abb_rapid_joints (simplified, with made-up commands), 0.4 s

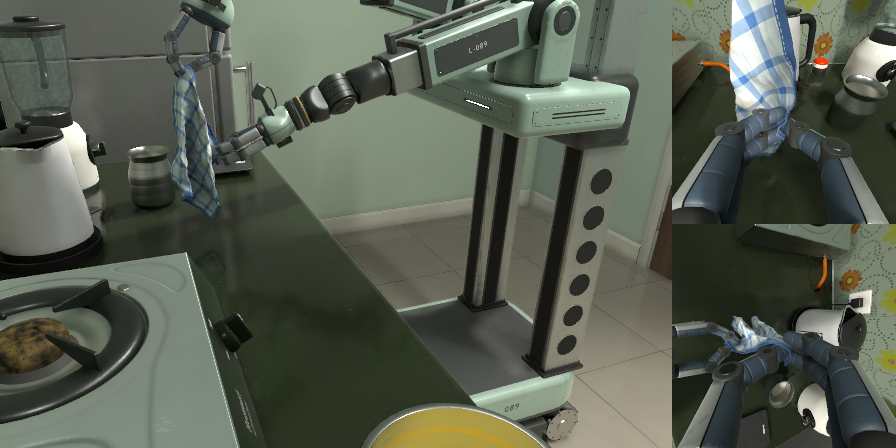R joints -26 102 268 0 -71 24, 765 183 313, 45 23 -86, 89 -2 46, 0, tips 0 -2 142, 12 7 145, -12 8 145. L joints 3 74 43 47 -13 39, 717 169 158, 91 -11 -41, -12 -99 0, 0, tips 0 3 145, 12 -6 147, -12 -6 145. Torso joints 692. Camera 861 1181 462, -32 -86 -41, -94 35 0
T_ROB_R: MoveAbsJ [-26.1,102.0,267.5,0.5,-71.4,24.2], v10, fine, tool0;
T_ROB_R: g_MoveTo 0.0;
T_ROB_R: Set_thumb [0.0,-1.8,142.2];
T_ROB_R: Set_index [11.5,7.3,144.8];
T_ROB_R: Set_middle [-11.5,8.2,145.0];
T_ROB_L: MoveAbsJ [3.3,74.5,42.6,47.4,-12.8,38.9], v10, fine, tool0;
T_ROB_L: g_MoveTo 0.0;
T_ROB_L: Set_thumb [0.0,2.5,145.1];
T_ROB_L: Set_index [11.5,-5.5,147.1];
T_ROB_L: Set_middle [-11.5,-5.7,145.2];
Set_torso [691.6];

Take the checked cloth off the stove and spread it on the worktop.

T_ROB_R: MoveAbsJ [-26.2,102.3,252.7,0.9,-72.7,24.5], v150, fine, tool0;
T_ROB_R: Set_thumb [0.0,6.0,137.9];
T_ROB_R: Set_index [11.5,1.4,142.3];
T_ROB_R: Set_middle [-11.5,0.3,141.9];
T_ROB_L: MoveAbsJ [6.5,75.6,31.5,51.8,-19.4,29.3], v150, fine, tool0;
T_ROB_L: Set_thumb [0.0,-12.2,137.3];
T_ROB_L: Set_index [11.5,7.9,140.8];
T_ROB_L: Set_middle [-11.5,3.5,141.2];
